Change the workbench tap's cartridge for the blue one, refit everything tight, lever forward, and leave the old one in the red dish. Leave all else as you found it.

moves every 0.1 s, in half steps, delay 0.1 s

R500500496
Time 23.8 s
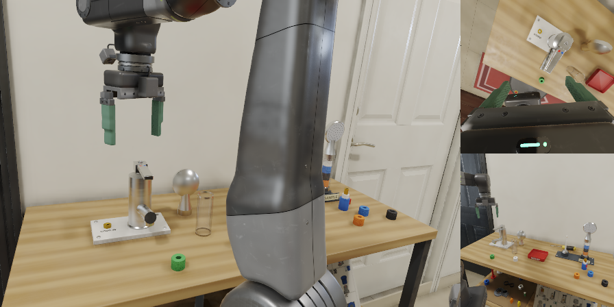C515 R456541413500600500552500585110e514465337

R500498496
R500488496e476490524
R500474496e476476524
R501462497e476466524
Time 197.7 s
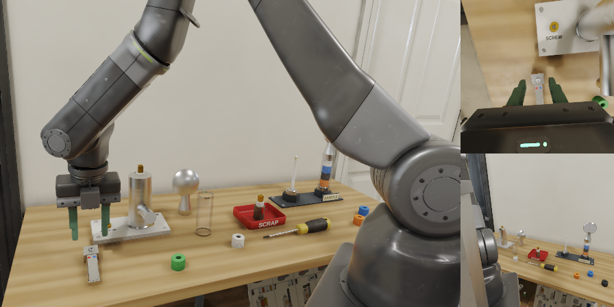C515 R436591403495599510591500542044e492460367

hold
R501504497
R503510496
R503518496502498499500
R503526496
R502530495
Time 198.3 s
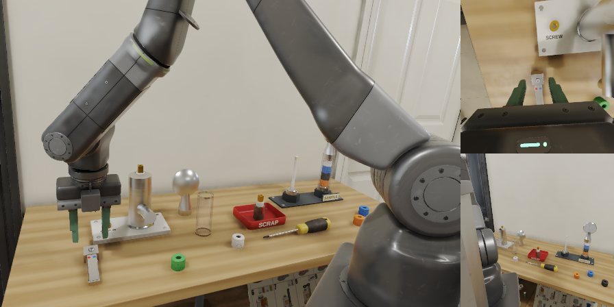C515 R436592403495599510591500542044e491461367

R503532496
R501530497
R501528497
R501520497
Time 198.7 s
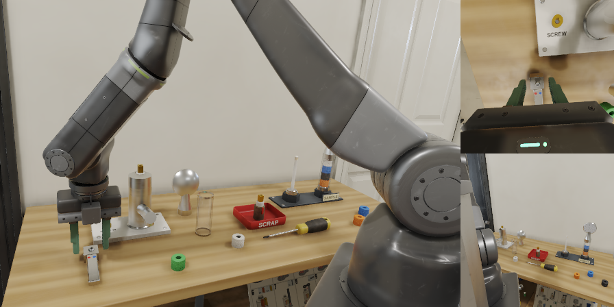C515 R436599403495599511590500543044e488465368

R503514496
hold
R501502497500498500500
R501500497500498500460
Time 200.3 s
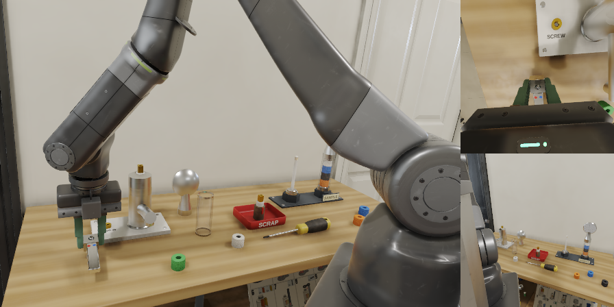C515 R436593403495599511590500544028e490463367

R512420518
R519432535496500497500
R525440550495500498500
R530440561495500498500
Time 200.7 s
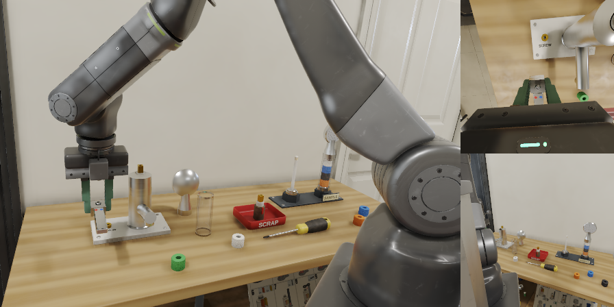C515 R439577409496600509590500543028e500453369

R534438568495500496500
R535436570495502496500
R535438570495502496500
R532440565495500498500
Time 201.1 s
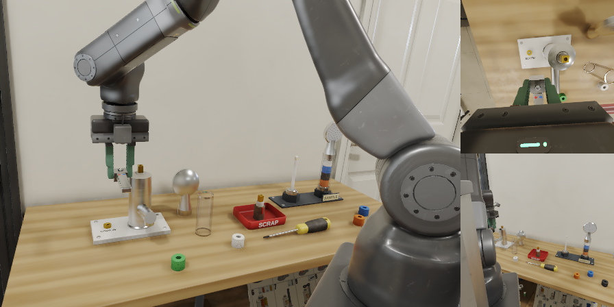C515 R446563424498600505591500543028e508447375

R528448557496500497500
R523468544496500497500
R516490530
R508514514
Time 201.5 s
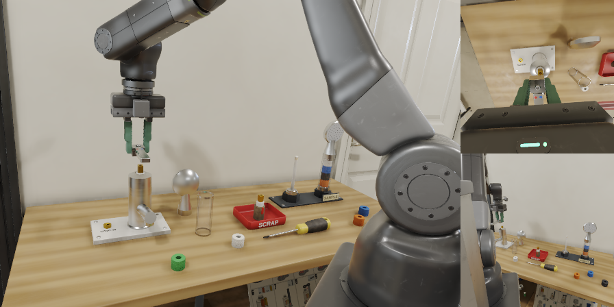C515 R452554436499600501590500543028e514445381

R504528503
R501528497
R501516497
R503508496
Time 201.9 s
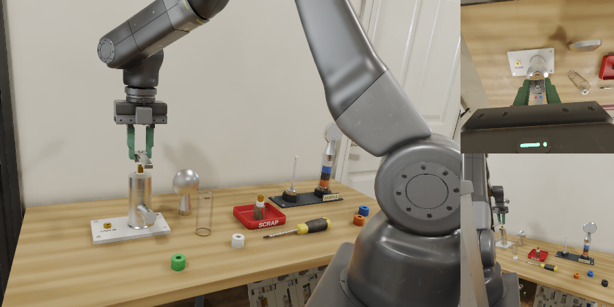C515 R452558438500600501590500543028e513447383

hold
hold
hold
R500504496499502498500
R500510496
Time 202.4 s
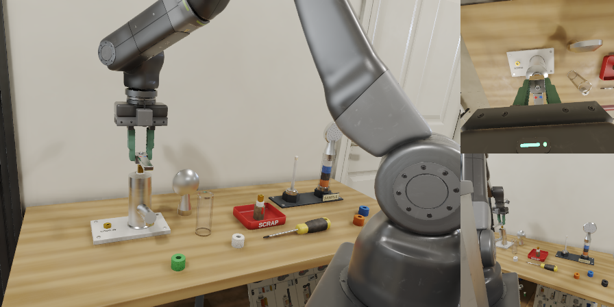C515 R452559438500600501590500543028e512447383

R500514496
R501512497
R499510498
R498510496
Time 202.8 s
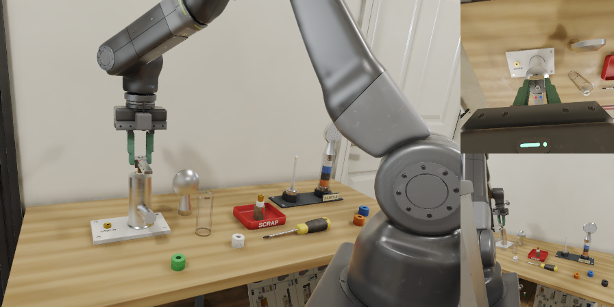C515 R452562438500600501591499542028e511448384

R496510497
R498510496
R499510498
R500512496
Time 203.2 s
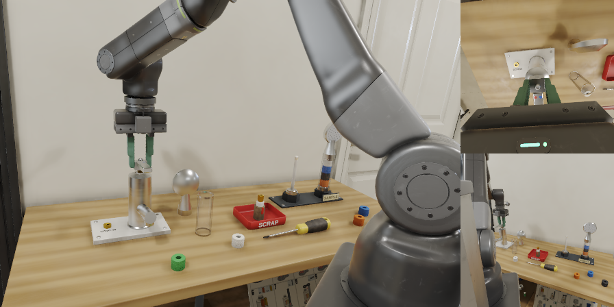C515 R452563438501600501591499542028e510449385

hold
R502512495
hold
hold
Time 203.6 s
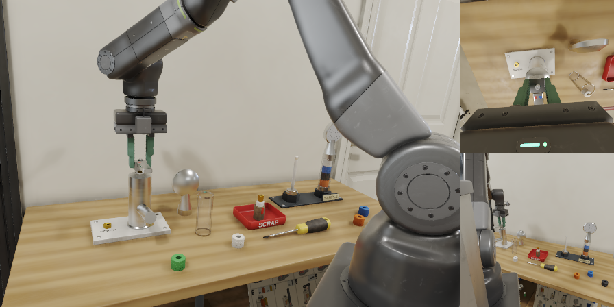C515 R452563438500600501591499542028e510449385

R501508497501500502500
R501506497506500503500
R501504497512500505500
R501502497514500506500
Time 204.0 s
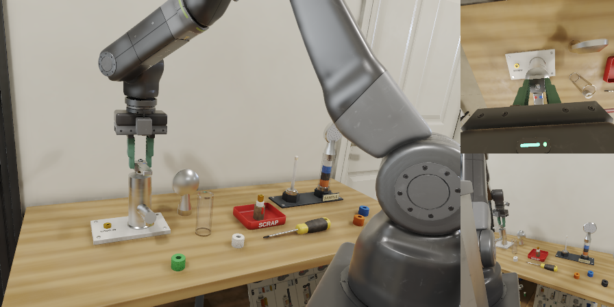C515 R452564438498600504591500542028e510449384

R501496497513500507500
R501494497509500504500
R501498497505500502500
R500504496
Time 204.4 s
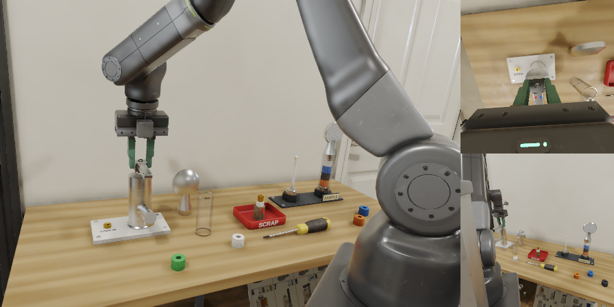C515 R452563438495599512591500542028e512446381

R500506496
R501506497
hold
hold
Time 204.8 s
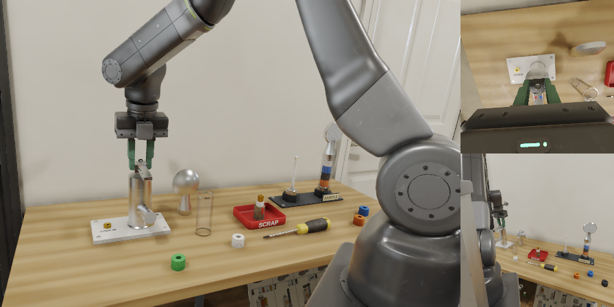C515 R452564438495599512591500542028e512447381

R501502497500500500516
hold
hold
hold
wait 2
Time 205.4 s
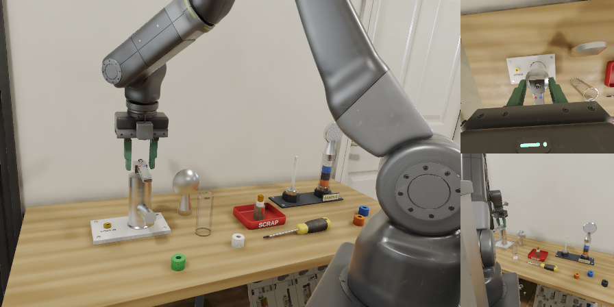C515 R452564438495599512591500542044e512447381

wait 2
R500490496
R500478496
R503470496
R503470496501498502486
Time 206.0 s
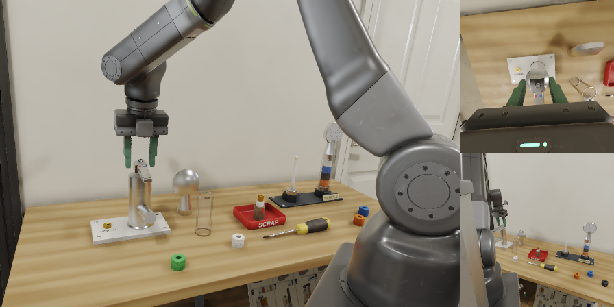C515 R452562438495599512591500542044e513446381

R500482496500486500500
R498494496499468498500
R498500496499438498500
R500498496497410499500
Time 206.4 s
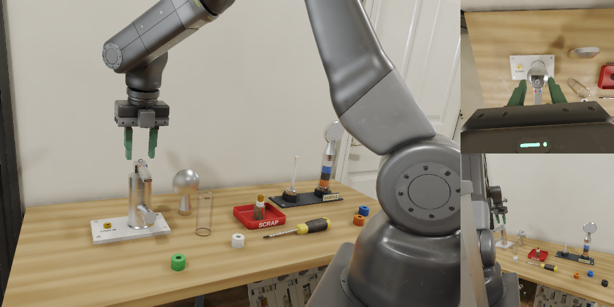C515 R452558438494599511585500552031e515444380

R502496495498396496500
R500498496498392496500
R499500494498390496500
R502500495500390496500
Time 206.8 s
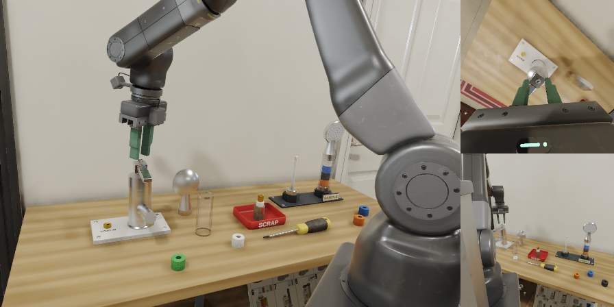C515 R452557438490599503530500596030e516444382

R502498495502392495500
R502498495503392496500
R503500496503390496500
R503500496503390496500
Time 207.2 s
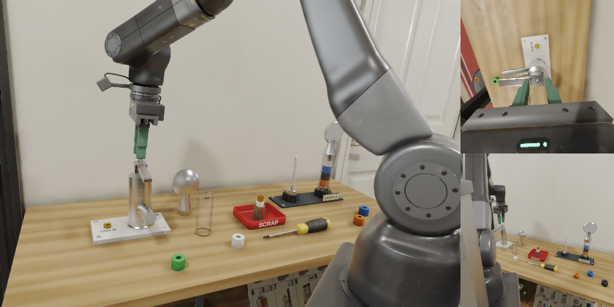C515 R452557437494600496451500587030e515446384

R503498496504392498500
R503498496504392498500
R504498498504390500500
R502498499504390500500
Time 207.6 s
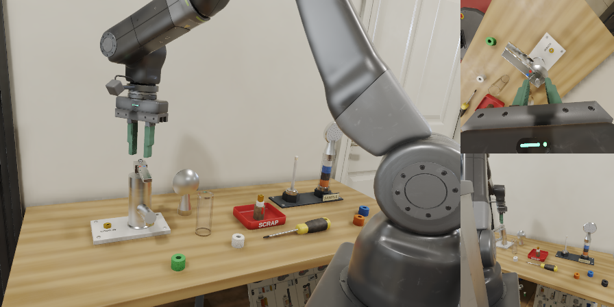C515 R452556437499600496403500525030e513447384

R500498500505392502500
R499498498505396502500
R501500497504416503500
R501500497501442502500
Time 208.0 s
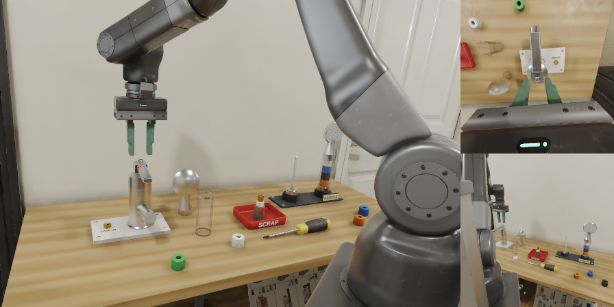C515 R452556438501600499415500448030e513447383

R501500497500470500500
R500500496500490500500
hold
hold
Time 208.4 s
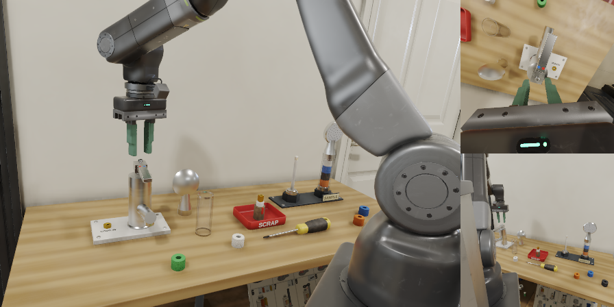C515 R452556438500600499432500426030e513446383

R503506496502500499488
R503510496
R503516496501500502500
R501520497501500502500
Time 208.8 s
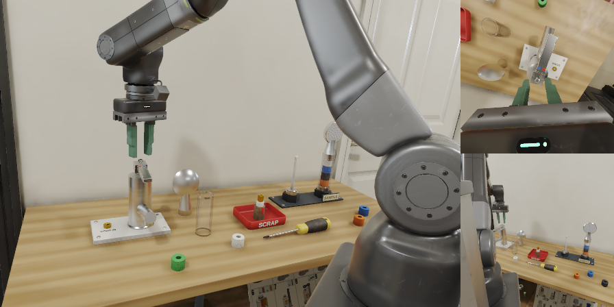C515 R452557438501600500433500426030e513447383

R501518497
R501512497
R503506496
hold
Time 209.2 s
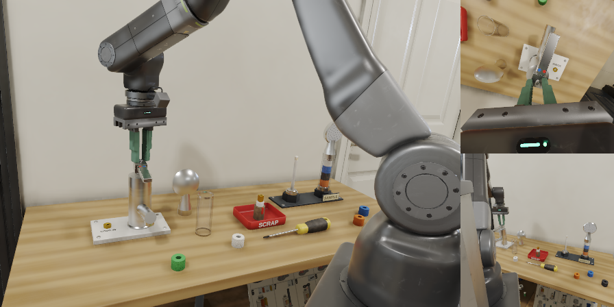C515 R452560438500600500433500426018e512448384

hold
R501500497500500500489
hold
R500502496
R500502496
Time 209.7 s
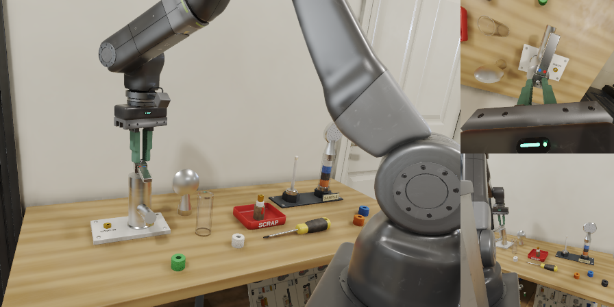C515 R453560438500600500433500426018e512448384

hold
hold
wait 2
R501500497502548499500
R501500497500596500500
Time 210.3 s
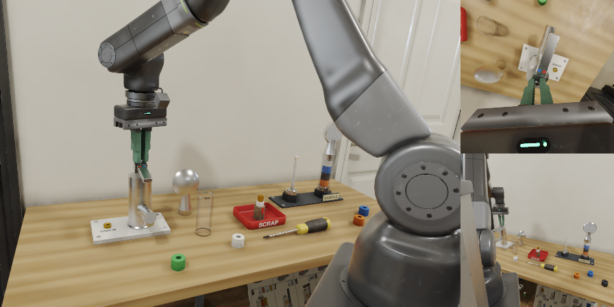C515 R452560438500600500433500426010e512448384

R501500497501616502500
R501500497503620501500
R501500497502622499500
R501500497500620500500
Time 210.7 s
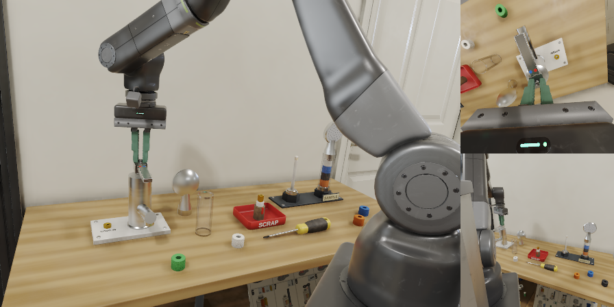C515 R452560438500600501400500496010e512448384

R503500496500620500500
R503500496500620500500
R503500496500620500500
R503500496500622500500
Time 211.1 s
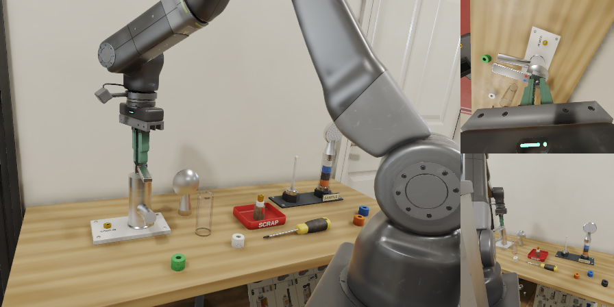C515 R452560438500600500434500575010e512448384

R503500496500622500500
R503500496500620500500
R503502496500620500500
R503502496500620500500
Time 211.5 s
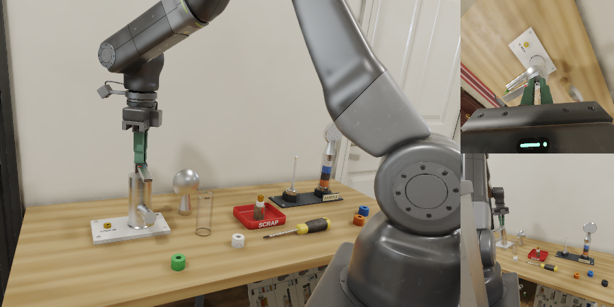C515 R452560438500600500518500598010e512448384

R503502496500620500500
R503502496500622500500
R503502496500622500500
R503502496500620500500
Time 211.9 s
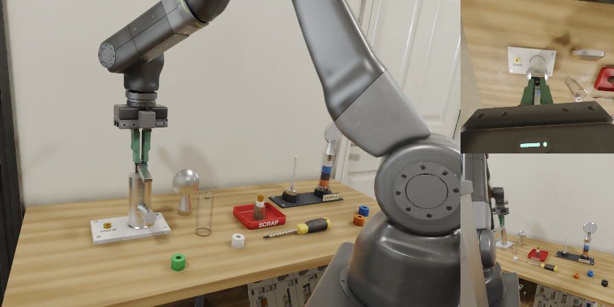C515 R452560438500600500588500548010e512448384

R503502496500620500500
R503502496500620500500
R503502496500620500500
R503502496500622500500
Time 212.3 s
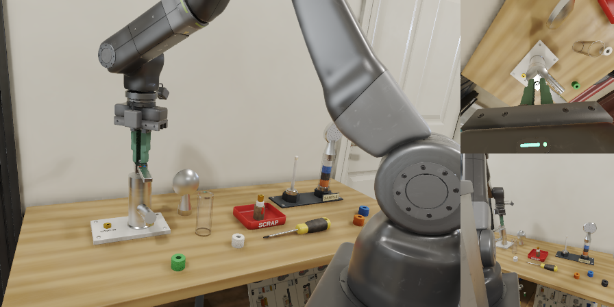C515 R452560438500600500592500461010e512448384

R503502496500622500500
R501502497500620500500
R501502497500618500500
R501502497500610500510
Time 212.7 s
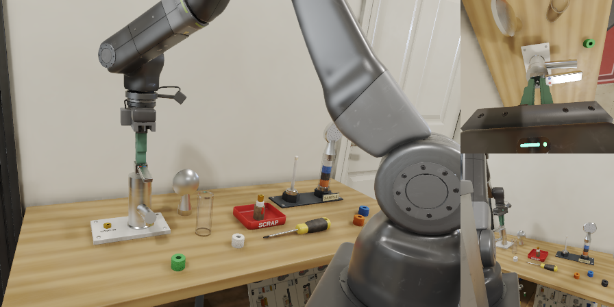C515 R452560438500600500527500404010e512448384

R501502497502570499508
R501502497502526499500
hold
hold
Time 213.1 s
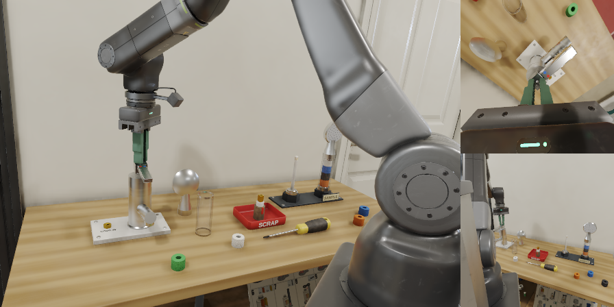C515 R452560438500600500475500403016e512448384

hold
R502500495501492502500
R502498495500452500500
R501496497500408500500
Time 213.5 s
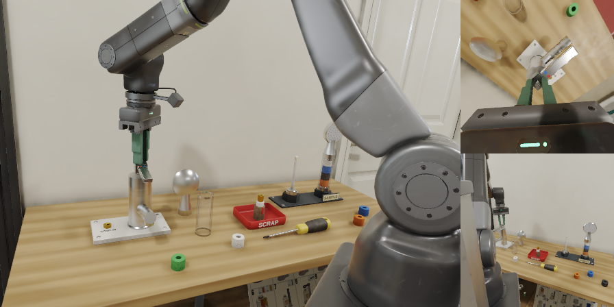C515 R452561438500600500477500403018e512448384

R501498497500386500500
R501500497500380500500
R502502495502380499500
R500502496502380499500
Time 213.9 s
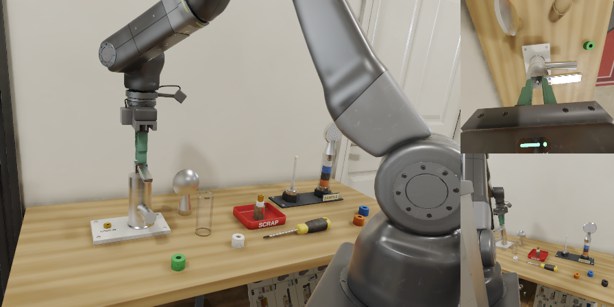C515 R452560438500600500551500414018e512448384

R500500496500378500500
R501500497499378498500
R503500496500380500500
R501502497500380500500
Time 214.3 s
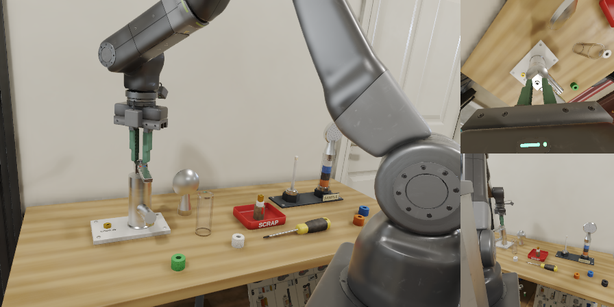C515 R452560438500600500599500487018e512448384

R501500497502380499500
R501502497502380499500
R502500495500380500500
R502500495500380500500
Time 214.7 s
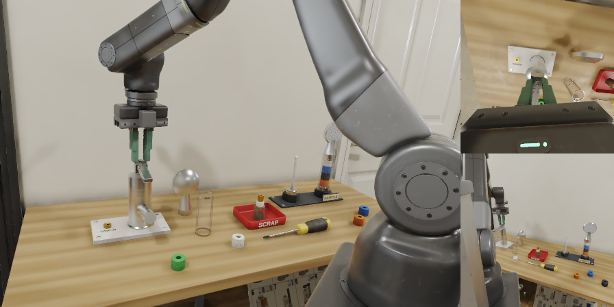C515 R452560438500600501573500569018e512448384

R501500497502380499500
R501502497502380499500
R500502496501378497500
R500500496500378500500
